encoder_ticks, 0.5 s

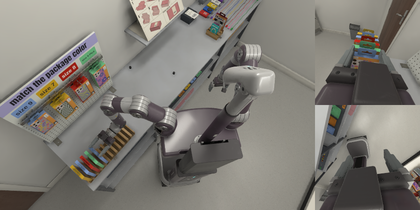R joints 8 20 31 117 0 12 -8, 344 -227 215, 0 0 -100, 0 -100 0, 94. L joints 71 57 39 93 63 -84 8, -1 613 200, -69 70 -16, 71 70 0, 74. Torso joints 817. Base. Camera -292 293 1435, 41 -7 -91, -11 -99 2
2138,2271,2406,3383,2047,2181,1959,94,2852,2697,2490,3101,2764,1088,2134,74,817,0,0,2048

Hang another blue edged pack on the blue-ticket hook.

2138,2271,2406,3383,2046,2180,1960,94,2858,2698,2490,3100,2758,1088,2132,49,817,0,0,2048
